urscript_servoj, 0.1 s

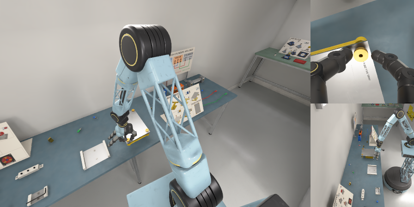R joints -8 33 13 126 -17 23 -45, 548 161 122, 0 0 -100, 19 98 0, 32, tips 0 -29 176, 30 125 157, 0 26 178, -30 125 157. Torso joints 630. Base. Camera 17 169 927, 67 -30 -68, -40 -92 0
servoj([-0.1312, 0.5701, 0.2191, 2.1977, -0.2973, 0.4028, -0.7917])
rq_move(201)
set_thumb([0.000, -0.029, 0.176])
set_index([0.030, 0.125, 0.157])
set_middle([0.000, 0.026, 0.178])
set_ring([-0.030, 0.125, 0.157])
set_torso([0.630])
set_base([0.000, 0.000, 0.0000])

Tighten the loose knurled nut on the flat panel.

servoj([-0.0294, 0.5840, 0.3347, 2.2015, -0.4390, 0.4168, -1.1720])
set_base([0.000, 0.000, -0.0001])
